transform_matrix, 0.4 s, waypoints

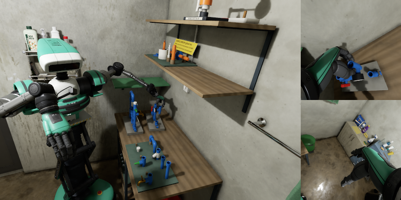R 535 -205 501, 0 0 -100, 100 0 0, 96, tips 15 -12 123, 21 106 124, 4 106 125, -13 107 122, -28 104 102. L 218 741 226, 0 1 -100, -39 -92 -1, 21, tips 15 -29 124, 24 -65 125, 6 -66 125, -10 -42 56, -22 -41 51. Base. Camera 1085 -368 939, -61 68 -42, 72 69 7
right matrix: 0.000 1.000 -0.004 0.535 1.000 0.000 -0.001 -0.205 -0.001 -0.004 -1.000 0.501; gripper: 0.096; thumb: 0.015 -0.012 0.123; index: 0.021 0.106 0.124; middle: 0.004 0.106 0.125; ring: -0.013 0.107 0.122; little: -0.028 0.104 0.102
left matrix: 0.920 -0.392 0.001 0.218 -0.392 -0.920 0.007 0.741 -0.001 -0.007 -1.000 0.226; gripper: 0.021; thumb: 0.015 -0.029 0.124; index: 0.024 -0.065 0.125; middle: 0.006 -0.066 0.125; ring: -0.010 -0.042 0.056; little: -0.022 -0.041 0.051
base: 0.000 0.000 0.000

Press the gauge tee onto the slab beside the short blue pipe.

right matrix: 0.000 1.000 -0.001 0.535 1.000 0.000 0.000 -0.206 0.000 -0.001 -1.000 0.501
left matrix: 0.922 -0.388 -0.004 0.219 -0.388 -0.922 0.009 0.724 -0.007 -0.007 -1.000 0.209; gripper: 0.006; thumb: 0.017 -0.048 0.118; index: 0.023 -0.055 0.122; middle: 0.005 -0.057 0.121; ring: -0.011 -0.042 0.056; little: -0.021 -0.041 0.052
base: 0.000 0.000 -0.001
